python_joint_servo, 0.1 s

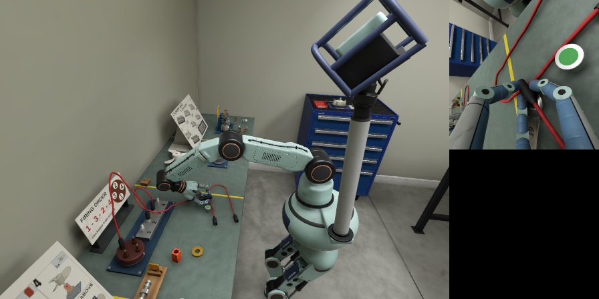R joints -3 64 58 -19 100 -17, 458 -50 23, -71 -35 -62, 56 26 -79, 18, tips 0 -16 147, 15 9 148, -16 5 146. Torso joints 286. Base. Camera 310 907 857, 6 -86 -50, -100 -8 2
arm.servo_j([-0.057, 1.117, 1.013, -0.324, 1.744, -0.299])
arm.gripper.move(0.018)
arm.move_thumb(0.000, -0.016, 0.147)
arm.move_index(0.015, 0.009, 0.148)
arm.move_middle(-0.016, 0.005, 0.146)
torso.move(0.286)
base.move(0.000, 0.000, 0.000)

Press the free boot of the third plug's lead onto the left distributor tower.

arm.servo_j([-0.057, 1.122, 1.010, -0.322, 1.744, -0.301])
arm.gripper.move(0.002)
arm.move_thumb(0.000, -0.011, 0.143)
arm.move_index(0.005, 0.003, 0.141)
arm.move_middle(-0.005, 0.003, 0.141)
